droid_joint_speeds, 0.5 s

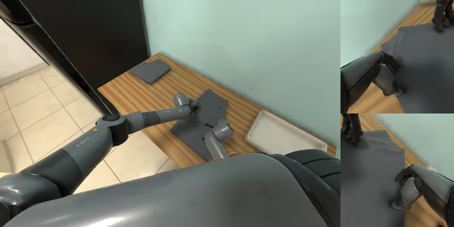R joints -34 12 -11 119 -27 -66 66, 344 -363 820, 0 -1 -100, 63 -78 1, 60, tips 17 9 123, 27 85 125, 6 85 125, -16 84 121. L joints 58 -2 -87 57 43 -32 28, 514 -248 821, 2 -2 -100, -50 87 -3, 60, tips 16 -8 124, 27 -84 125, 6 -85 125, -16 -86 121. Torso joints 748. Base. Head -12 58. Camera 117 -14 1488, 52 -11 -85, -21 -98 0

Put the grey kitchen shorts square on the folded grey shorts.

[0.00, 0.00, 0.00, 0.00, 0.00, 0.00, 0.00, 0.63, 0.000, 0.005, 0.000, -0.001, -0.011, 0.000, 0.000, -0.013, 0.000, 0.001, -0.013, 0.000, 0.03, 0.02, -0.06, 0.02, 0.00, 0.03, 0.07, 0.53, 0.000, -0.006, 0.000, -0.001, 0.013, 0.000, 0.000, 0.012, 0.000, 0.001, 0.012, 0.000, -0.001, 0.000, 0.000, 0.000, 0.00, 0.00]
